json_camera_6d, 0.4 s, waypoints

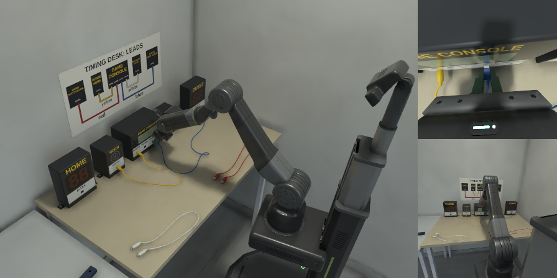R -256 13 1776, -44 52 73, 56 -47 68, 14. Base. Camera 1131, 4 -80 -60
{"arm": {"position": [-0.256, 0.013, 1.776], "rotation": [-0.698, -0.711, 0.083, 0.562, -0.472, 0.679], "gripper": 0.014}, "base": [0.000, 0.000, 0.000]}

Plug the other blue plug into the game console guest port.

{"arm": {"position": [-0.266, 0.008, 1.781], "rotation": [-0.695, -0.715, 0.076, 0.561, -0.473, 0.679], "gripper": 0.008}, "base": [0.000, 0.000, 0.000]}
